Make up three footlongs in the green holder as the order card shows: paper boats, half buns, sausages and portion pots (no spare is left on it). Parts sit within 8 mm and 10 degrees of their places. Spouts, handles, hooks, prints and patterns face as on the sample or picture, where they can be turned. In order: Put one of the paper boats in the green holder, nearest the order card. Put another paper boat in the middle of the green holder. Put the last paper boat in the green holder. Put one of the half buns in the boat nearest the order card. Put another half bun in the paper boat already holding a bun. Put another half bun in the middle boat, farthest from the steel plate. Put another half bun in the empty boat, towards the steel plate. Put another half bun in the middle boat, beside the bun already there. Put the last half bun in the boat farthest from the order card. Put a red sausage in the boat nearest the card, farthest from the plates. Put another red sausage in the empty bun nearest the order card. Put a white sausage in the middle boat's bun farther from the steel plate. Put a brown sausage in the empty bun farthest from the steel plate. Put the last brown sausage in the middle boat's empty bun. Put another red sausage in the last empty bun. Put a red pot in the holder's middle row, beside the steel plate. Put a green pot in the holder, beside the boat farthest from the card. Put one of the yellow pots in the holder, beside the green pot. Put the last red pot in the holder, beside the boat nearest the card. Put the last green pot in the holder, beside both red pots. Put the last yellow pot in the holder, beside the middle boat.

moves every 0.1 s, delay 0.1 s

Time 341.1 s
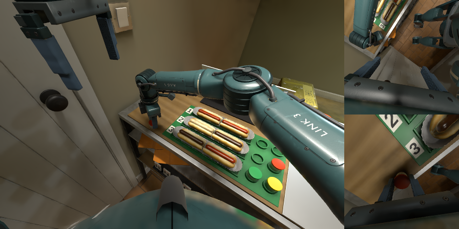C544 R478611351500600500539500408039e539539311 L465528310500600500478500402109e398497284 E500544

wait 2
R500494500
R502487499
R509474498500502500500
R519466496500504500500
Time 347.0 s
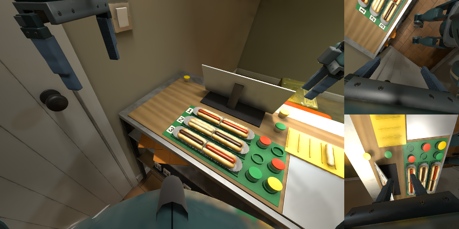C544 R608559341481598511447499415048e629523262 L465528310500600500478500402109e398497284 E500544

R528524521506509507500
R516537513504506504500
R507548505e503511496
R502555501e503512496
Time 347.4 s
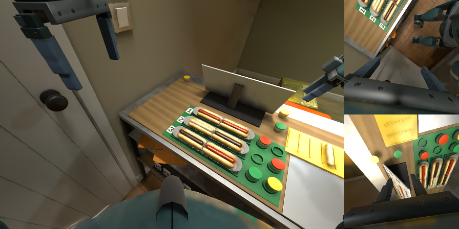C544 R616577348475595518440500420048e630527262 L465528310500600500478500402109e398497284 E500544

R500556500e502513498
R501553500e500510502
R501547500
R500536500
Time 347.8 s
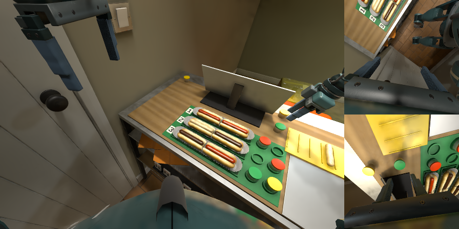C544 R616597348475595518440500420048e630532263 L465528310500600500478500402109e398497284 E500544

R500525500
R500514500
R500507500
hold
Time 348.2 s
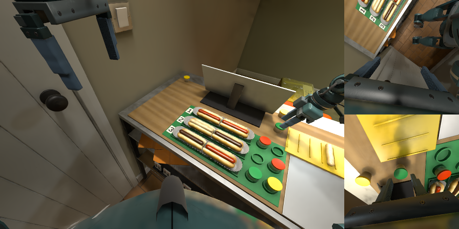C544 R616605348475595518440500420048e629534264 L465528310500600500478500402109e398497284 E500544

hold
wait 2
R500502500
R500506501
R499510501
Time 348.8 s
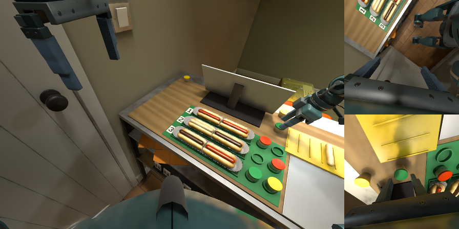C544 R616606348475595518440500420048e629534264 L465528310500600500478500402109e398497284 E500544

R500513500
R500512500
R500509500501500500497
R500504500501500500496
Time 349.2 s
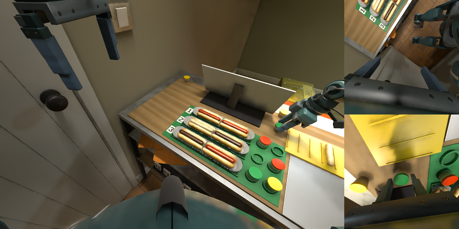C544 R616611348475595519440500420044e629535265 L465528310500600500478500402109e398497284 E500544

hold
R500499500500500500497
R500499500
R500499500500500500497
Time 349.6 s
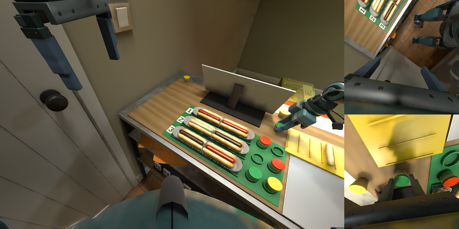C544 R616611348475595519440500420040e629535265 L465528310500600500478500402109e398497284 E500544

hold
hold
R500495500
R500487500
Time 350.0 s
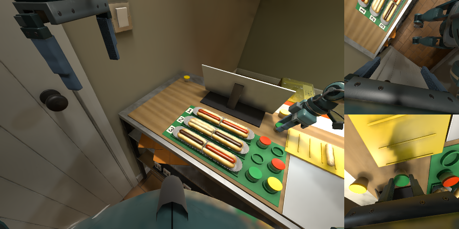C544 R616610348475595519440500420039e629535265 L465528310500600500478500402109e398497284 E500544

R500474500
R500462500
R500456500
R500455500
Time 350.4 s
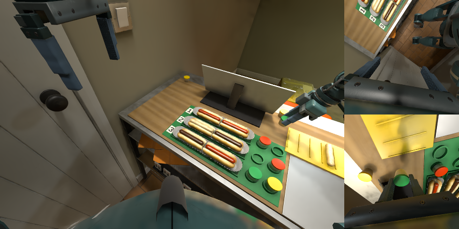C544 R616592348475595519440501420039e630532262 L465528310500600500478500402109e398497284 E500544

R500455500
R499454498e499486499
R495454491499497500500
R489455482500495500500
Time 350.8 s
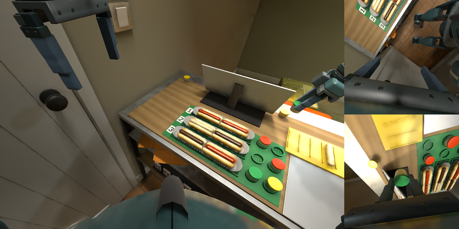C544 R615572345475595518442500418039e630527260 L465528310500600500478500402109e398497284 E500544

R483462471500492500500 L500499500
R478471462500489500500
R475492458500488500500
R475513459499489501500
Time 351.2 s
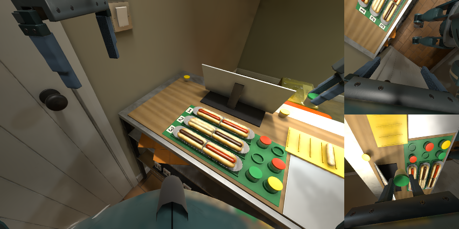C544 R607562331473595515453501412039e633529250 L465528310500600500478500402109e399497284 E500544

R480532467499491501500
R486545476499493501500
R493554487
R497556495500499500500
